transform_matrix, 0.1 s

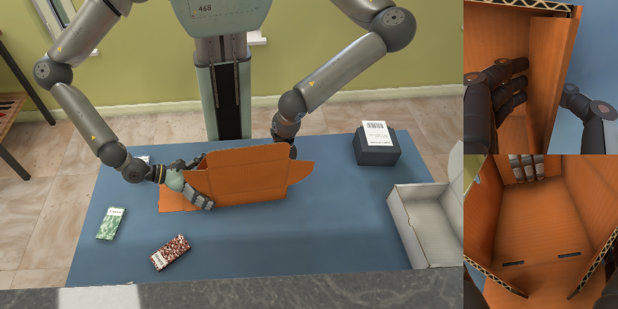R 443 -116 44, 7 92 -39, 99 -11 -7, 126, tips 0 -96 131, 23 88 137, 0 84 140, -23 81 142. L 443 101 24, -1 -3 -100, 2 100 -3, 22, tips 0 18 143, 23 -21 146, 0 -22 146, -23 -22 146. Base. Camera 1023 -93 858, -64 5 -77, 15 99 -6
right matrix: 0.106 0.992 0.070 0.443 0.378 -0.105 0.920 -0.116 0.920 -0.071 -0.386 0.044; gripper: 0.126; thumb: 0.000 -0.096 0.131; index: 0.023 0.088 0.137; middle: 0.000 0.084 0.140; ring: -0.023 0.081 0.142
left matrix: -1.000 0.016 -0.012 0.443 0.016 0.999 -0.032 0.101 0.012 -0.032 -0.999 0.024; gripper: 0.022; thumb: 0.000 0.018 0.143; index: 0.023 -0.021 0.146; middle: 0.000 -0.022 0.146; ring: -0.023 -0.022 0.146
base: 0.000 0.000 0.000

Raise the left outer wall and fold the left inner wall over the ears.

right thumb: 0.000 -0.095 0.132; index: 0.023 0.087 0.137; middle: 0.000 0.085 0.140
left matrix: -1.000 0.016 -0.015 0.443 0.017 0.990 -0.139 0.103 0.013 -0.140 -0.990 0.024; gripper: 0.005; thumb: 0.000 0.009 0.140; index: 0.023 -0.014 0.144; middle: 0.000 -0.014 0.144; ring: -0.023 -0.014 0.144
